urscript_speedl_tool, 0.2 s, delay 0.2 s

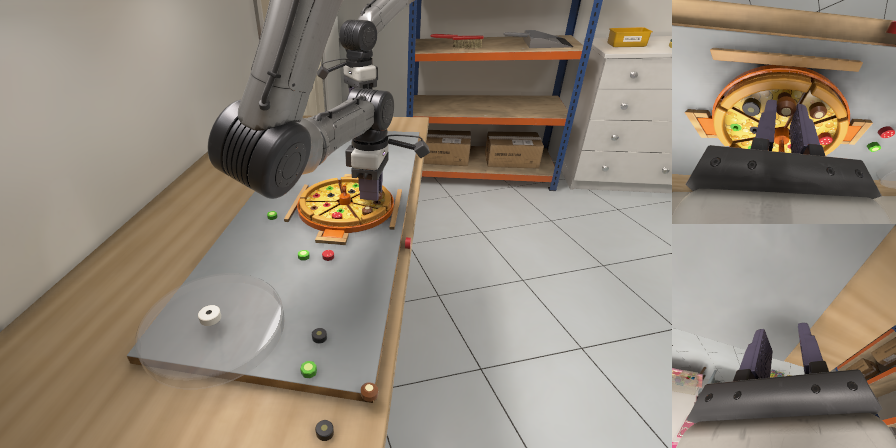R 45 368 1174, 0 100 0, -41 0 91, 35. L 46 434 792, 0 100 0, -32 0 -95, 21. Base. Camera 495, -3 54 84, 100 6 0

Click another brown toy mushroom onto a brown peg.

speedl(in_tool([0.000, 0.000, 0.000, 0.00, 0.00, 0.00]), a=5) # right
rq_move(160) # right
speedl(in_tool([-0.001, 0.003, 0.031, 0.00, 0.00, 0.00]), a=5) # left
rq_move(221) # left
set_base([0.000, 0.000, 0.00])
